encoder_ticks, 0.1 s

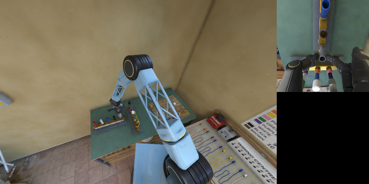R joints -31 54 16 105 -35 24 51, 533 443 177, 4 2 -100, 93 38 5, 15, tips 0 -22 175, 30 103 174, 0 16 177, -30 100 175. Torso joints 732. Base. Head 3 47. Camera 20 208 1103, 68 4 -73, 5 -100 0
1691,2658,2225,3247,1645,2316,2631,15,0,-22,175,30,103,174,0,16,177,-30,100,175,732,0,0,2048,2083,2583

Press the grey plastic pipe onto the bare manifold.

1684,2670,2216,3244,1641,2303,2636,0,0,-4,168,30,108,170,0,-12,162,-30,100,175,732,0,0,2048,2083,2583
